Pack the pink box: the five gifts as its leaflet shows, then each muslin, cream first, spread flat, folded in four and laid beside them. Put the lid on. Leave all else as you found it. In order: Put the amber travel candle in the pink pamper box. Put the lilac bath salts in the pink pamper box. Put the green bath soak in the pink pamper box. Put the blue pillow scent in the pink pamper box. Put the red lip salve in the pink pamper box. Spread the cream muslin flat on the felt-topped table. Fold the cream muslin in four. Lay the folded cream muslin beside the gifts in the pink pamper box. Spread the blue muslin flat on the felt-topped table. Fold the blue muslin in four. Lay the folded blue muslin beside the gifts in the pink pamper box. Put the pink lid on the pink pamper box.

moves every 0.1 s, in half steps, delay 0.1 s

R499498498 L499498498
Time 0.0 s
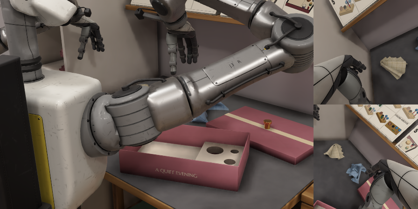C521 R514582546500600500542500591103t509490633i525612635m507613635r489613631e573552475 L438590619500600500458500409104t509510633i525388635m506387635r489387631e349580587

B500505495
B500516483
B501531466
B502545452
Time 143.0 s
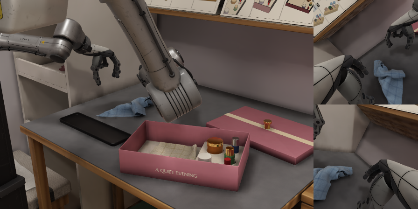C521 R510624595496596529528473592059t512513634i526589636m507588635r489544572e507578472 L452611609510599510431514429060t512487634i525412636m507412635r489456572e341560591

R563498411488510495500
R561498411486510495500
R561498411486510495500
R564496413488510495500
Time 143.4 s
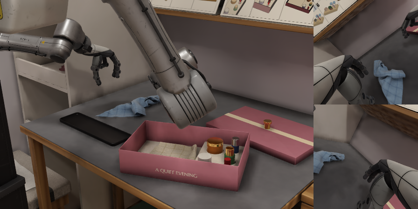C521 R523624577501598521534480592059t512513634i526589636m507588635r489544572e513575457 L452611609510599510431514429060t512487634i525412636m507412635r489456572e341560591

R564498413488510495500
R557498419489510497500
R536498447493506498500
hold
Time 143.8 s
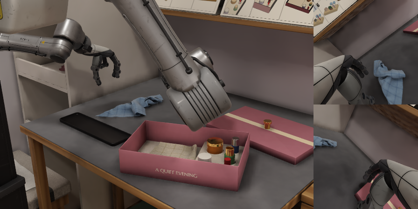C521 R536624560505599513540486591059t512513634i526589636m507588635r489544572e518570444 L453611609510599510431514429060t512487634i525412636m507412635r489456572e341560591

R499498498
hold
hold
hold
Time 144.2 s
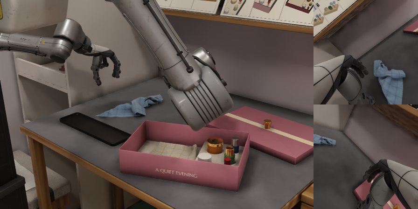C521 R536624559505599513540486591059t512513634i526589636m507588635r489544572e518570442 L452611609510599510431514429060t512487634i525412636m507412635r489456572e342560591

L499498496
R499498496 L497498495
hold
hold
R498498499
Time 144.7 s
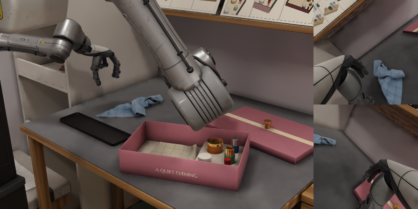C521 R537624559505599513540486591059t512513634i526589636m507588635r489544572e518569442 L452611608510599510431514429060t512487634i525412636m507412635r489456572e341560591

hold
Le502514485
L499498498e501544448
L501498498e505564416
Le513570399
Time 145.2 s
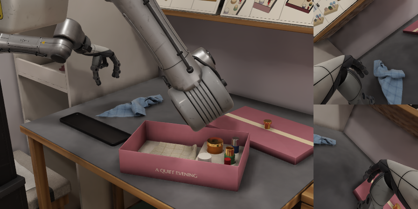C521 R536624559505599513540486591059t512513634i526589636m507588635r489544572e518570442 L452611609510599510431514429060t512487634i525411636m507412635r489456572e341564587

Le522566395
L498500499e531564390
Le541556390
Le551548389
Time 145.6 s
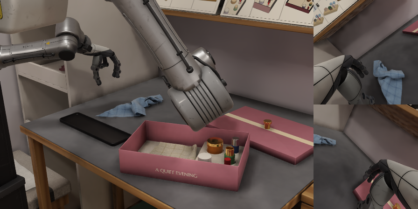C521 R536624559505599513540486591059t512513634i526589636m507588635r489544572e518569442 L453611608510599510431514429060t512487634i525412636m507412635r489456572e345577566

Le562540389
Le564530398
Le543516437
hold
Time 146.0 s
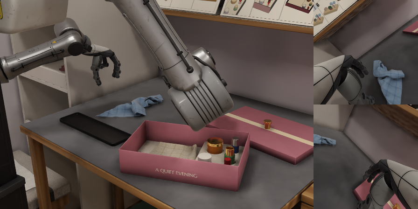C521 R537624559505599513540486591059t512513634i526589636m507588635r489544572e518569442 L453611608510599510431514429060t512487634i525412636m507412635r489456572e356585544

L496498501
hold
hold
R466498530505500497500e479520524 L494516491508504492500e473500491
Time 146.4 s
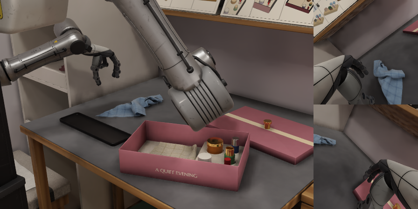C521 R537624559505599513540486591059t512513634i526589636m507588635r489544572e518569442 L452611609510599510431514429060t512487634i525412636m507412635r489456572e358586541

R435498559509500496500e453540548 L490534484514506484500e453498471
R416498574513500493500e435548559 L485544481518508481500
R414498574513500493500e431544560 L483542484519508478500
R418500573513500494500e429538560 L485542483519508478500e464496451
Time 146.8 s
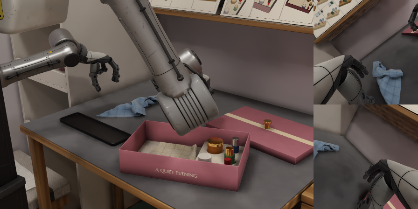C521 R526624569508598518540480590059t512513634i526589636m507588635r489544572e510576449 L452617607518597518431526433060t512487634i525411636m507412635r489456572e351586535

R420500575513500494500e428534563 L489540482518508481500e473496453
R420500573513500494500e425528561 L492528486511506487500e487496468
R418500573513500493500e423524562
R419500571513500493500e442514561
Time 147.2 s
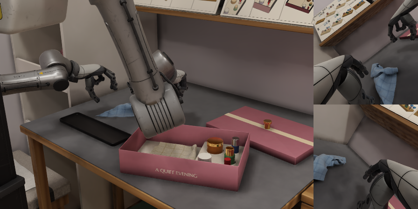C521 R509624585512596527539471587059t512513634i526589636m507588635r489544572e495583461 L450624604531591527431541440060t512487634i525411636m507412635r489456572e345585526

R420500573513500494500e475502562
R420500573513500494500e501492568
R426502565513500494500e499490566
R454500539e495494543
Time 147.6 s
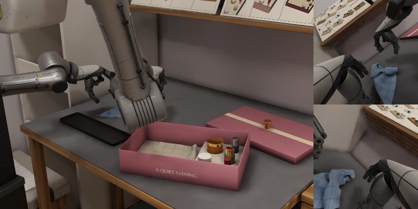C521 R492624601516592535537461584059t512513634i526589636m507588635r489544572e488584475 L450624604532591528432542441060t512487634i525411636m507412635r489456572e345585526

R483498513
hold
hold
hold
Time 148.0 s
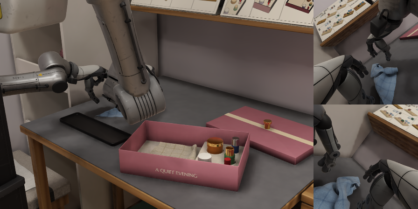C521 R486624606518591538537458583059t512513634i526589636m507588635r489544572e487583480 L450624604532591527432542441060t512487634i525411636m507412635r489456572e345585526

hold
R502498499
R504498499 L500498500
hold
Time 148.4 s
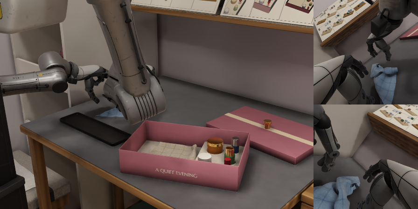C521 R487624606517591538537458583059t512513634i526589636m507588635r489544572e487583480 L450624604532591527432542441060t512487634i525411636m507412635r489456572e345585526

hold
hold
R499528498497500503500 L499528496
R502558499495500503500 L497556497
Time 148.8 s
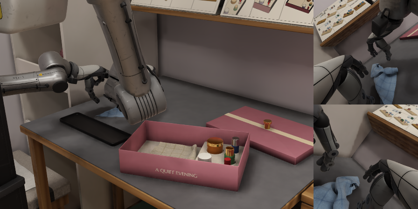C521 R487625606517591538537458583059t512513634i526589636m507588635r489544572e487583480 L450625604532591528432542441060t512487634i525411636m507412635r489456572e345585526

R502562499495500503500 L497560497
R501548498 L497546497
R499528498498500501500 L497530497
R501514498e506498507 L499516496
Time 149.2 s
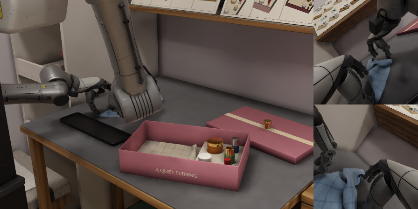C521 R488637606515593535538462584059t512513634i526589636m507588635r489544572e485583482 L449636604532591527431542441060t512487634i525411636m507412635r489456572e349586522

R515508494498500501500 L506508492501504502500
R534508489495500503500 L517506485501508502500
R554508486493500504500 L525506479500510500500
R565506481492500502500t499495501 L532506471498512501500t499504500
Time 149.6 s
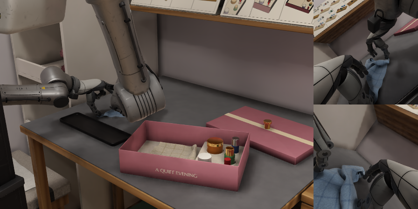C521 R491638605514594532538465586056t513516633i526589636m507588635r489544572e487583483 L451637602532591526429541443056t513484634i525411636m507412635r489456572e349586523

R571506477492500502500 L534506466498516501500t499505500
R571506477492500502500t499493501 L534504464498516501500t499507500
R571508477492500502500t499492501e553484490 L537504461498518501500t499507500
R571508477494500502500t499491501e553482488 L539504461499520502500t499508500
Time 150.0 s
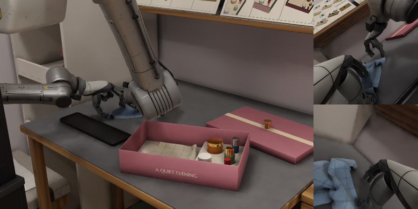C521 R504638601511596526539471587055t513517634i526589636m507588635r489544572e496581481 L458637595533592522423540451056t513484634i525411636m507412635r489456572e349586528

R570508475494500502500t499491500 L541506460499522502500
R566508476494500502500 L540506463497520503500t499507501
R545508484t499492500 L524508475498512501500
R522508490t499493500 L509508487
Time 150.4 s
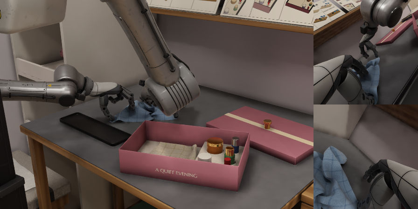C521 R517638598509597522540476588059t512513634i526589636m507588635r489544572e507577479 L466637588533593516415537462060t512488634i525411636m507412635r489456572e349585538

hold
hold
hold
hold
Le508504483
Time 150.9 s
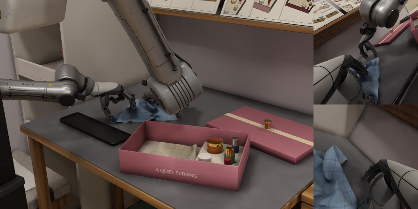C521 R518638597509597522540476589060t512513634i526589636m507588635r489544572e508576478 L466637588533593516415537463060t512487634i525411636m507412635r489456572e349585539

L503508495e516508465
Rt499495500 Le524508450
Le526508443
Le525506452
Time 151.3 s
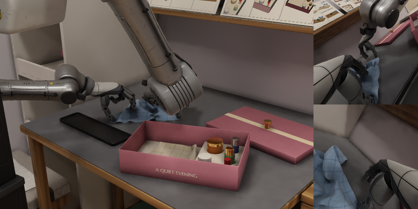C521 R518638597509597522540476589060t512513634i526589636m507588635r489544572e508577478 L466637588534593516415537463060t512488634i525411636m507412635r489456572e351586535

Lt499504500
hold
hold
R501476496498500501500t500501500i500497500m500496500 L501478498497512505500t500499500i500503500m500503500e482496540
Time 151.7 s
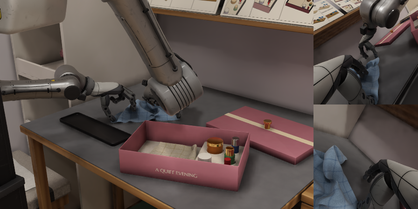C521 R518638597509597522540476588059t512513634i526589636m507588635r489544572e508577478 L466637588534593516415537463060t512488634i525411636m507412635r489456572e353586530

R494450493492500502500t501506500i500493500m500493500 L501452498498524509500t501495500i500507500m500507500e464486592
R480452493485498506500t502511500i500490500m500490500 L502454499500532508500t502490500i500510500m500510500e462476622
R466478488480496509500t502511500i500490500m500495500 L496478501501536510500t502489500i500507500m500507500e470466630
R457496485476494511500t501505500i500495500m500495500 L494492502501538512500t502490500i500505500m500505500
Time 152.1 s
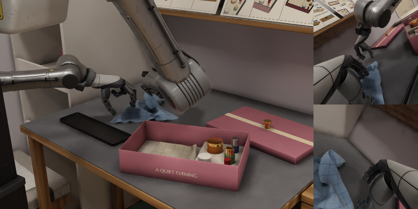C521 R517632596507598516541482590049t513517634i526583636m507582635r489544572e513574478 L467631587531595511409532475050t513484634i525418636m507418635r489456572e348584544

R457502485476494511500t500503500i500496500m500496500 L496496501501538512500t501496500i500504500m500504500
R470504489483496507500t500503500 L498498501501538512500t501497500m500503500
R488500495t500504499i499496499m500498499r500500499 L499498502501538512500t500496499i500504499m500503499r500500499
Rt500501500i499500500m500499500 L499498502501538512500t500499500i500501500m500501500r500501500
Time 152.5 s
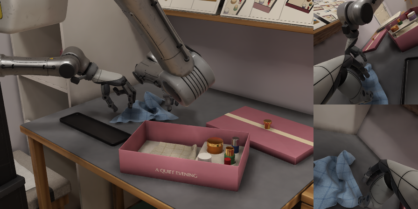C521 R509632593501600502538498592036t514523634i526576636m507576635r489544572e515572482 L466630588524597505403524500036t514476634i525424636m507424635r489456572e345576569

Rt500501500i500499500 L497500503501538512500m500499500
Ri500502500 L496500501499538513500i500499500
Rr500500501 L496500501500538515500m500499500
Ri500501500m500501500 L497500503502538514500
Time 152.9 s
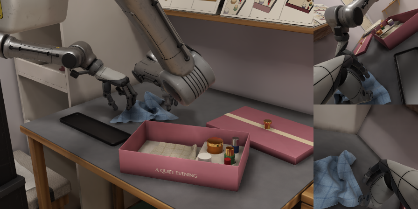C521 R509632593501600501538499592033t514525634i525575635m507575635r489544571e515572482 L466631588517598501405516526034t514475634i525425636m507424635r489457572e349563590

R499498498 L497500503501538512500
L496500501501538512500
L496500501502538514500
L498500501502538514500
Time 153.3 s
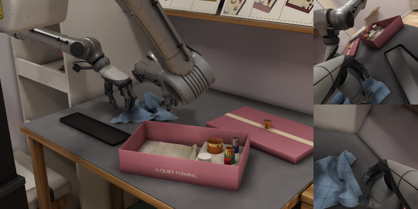C521 R509632593501600501538499593034t514526634i525576635m507576635r489544572e515572482 L465632589509600500414508551034t514475634i525425635m507424635r489457572e360549606

L498500501501536512500
L499498498500524508500
hold
hold
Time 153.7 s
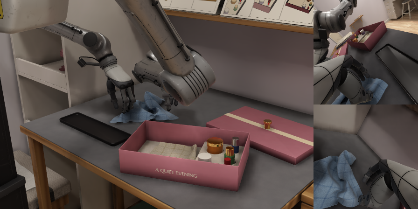C521 R509632593501600501538499593034t514526634i525576635m507576635r489544572e515572482 L465632590501600500428501569034t514475634i525425635m507424635r489457572e370541612

hold
hold
hold
hold
R498498499
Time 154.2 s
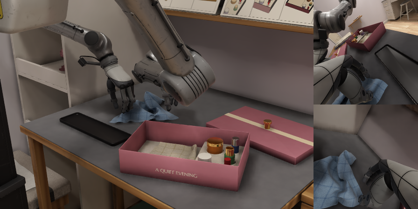C521 R509632593501600501538499593034t514526634i525576635m507576635r489544572e515572482 L464632589501600499428501570034t514475634i525425635m507424635r489457572e371541612

hold
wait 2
R493522496500510500500t500501500m500499500 L495522497
R486544493498520501500t500506499i500498500m500497499r500500498 L493544498
R488546495500516500500t500501500i500499500m500498500r500499500 L493546498
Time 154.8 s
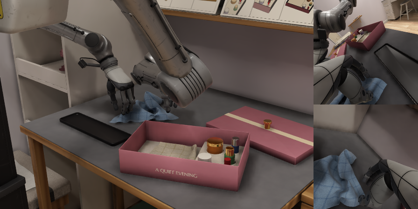C521 R508635592500600501542499591033t515526634i525576635m507576635r489544572e513573482 L464635589500600499428501570034t514475634i525425635m507424635r489457572e371542612

R493532498t500502500i500499500m500499500e484506508 L496530499
R499516498t500498500r500500501 L499516496
Rt500499500
Rt500502500i500497500m500497500 L499504498t501496500i500502500m500503500
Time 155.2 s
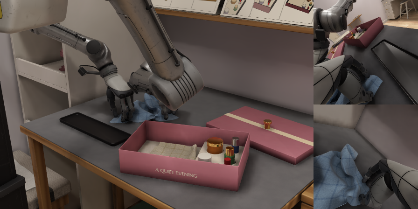C521 R506640592500600501547499588030t515528634i525574635m507574635r489543572e508575483 L464641589501600500428501570035t514476634i525425635m507424635r489457572e372545609

Rt501505501i500494500m500493500 Lt501492500i500506500m500506500
Rt501509501i500490500m500490500 L498504501500500500500t502488500i500509500m500510500
Rt502510500i500495500m500495500 L499504498t502490500
Rt500501499i500495500m500495500 Lt502485496i499505499m500505498r500499498
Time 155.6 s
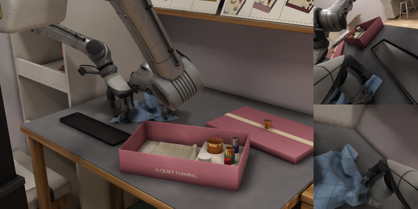C521 R506640592500600501547499588020t515530635i525567635m507566635r489544572e509575483 L463640590500600500428500570024t515472635i526432635m507431635r489457572e372545609

Rt501510497i500497499m500497499r500500499 Lt503473491i498511497m499510496r500500497
Rt502520494i499492498m500492497r500500497 Lt504466486i498514495m499514494r500500497
Rt500501500i500499500m500499500r500499500 Lt502476489r500500497
Rt500502500i500499500m500498500r500499500 Lt501483492i499510496r500500497
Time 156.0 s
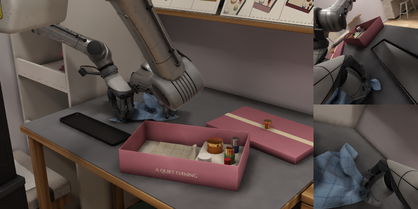C521 R507641592500600501547499588002t517542632i525561634m507560634r489544570e509575483 L464641589500600500428500570000t518453630i525438634m506441632r489457569e373546609

Rt500506498i499495499m500495499r500500498 Lt501484493m500507497r500500497
Rt500498502i501502501m500503501r500501501 Lt500486495i498510497m500506498r500500497
Rt499501500i500500501m500499500r500501500 Lt500489496i499509497r500499497
Rt499494503i501504502m500505502r500500502 Lt500491497i499508498m500505498r500499497
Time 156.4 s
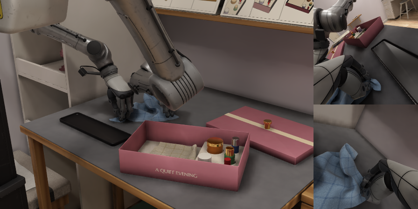C521 R507641593500600501547499588001t517542633i525559634m507560634r489544570e508575483 L464641589501600499428501570000t518453630i525438634m507441633r489457565e373546609

Ri501504501m500503501 Lt500494499i499507499m500504499r500499497
Rt499495502i501505501 Lt499497499i499505499m500502499
Ri501505501 Lt499499500i499503499m500501500r500499498
Rt499494501i501504501 Lt499500500i500502499r500498499
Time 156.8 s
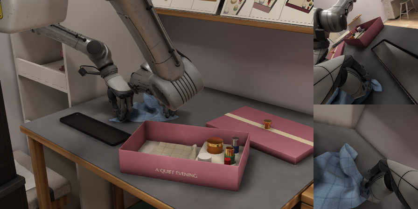C521 R507641592500600501547499588005t517541634i526563635m507563635r489543571e509575483 L464641589501600499428501570000t518454632i525439635m507441634r489455561e373546609

Rt499493501m500501500 Lt499502501i500501500m500500501
Lt499503501r500500502
Rt500500501i500498500m500498500 Lt499500500i500502500r500501503
R499502496t500502501i500496500m500496500 L496500501t500495499i499504499m499502499r500501502
R499500496t500503500i500496500 L496498501t500494498m499503499r500500499
Rt501504500i500495500m500495500 Lt500494499r500499498
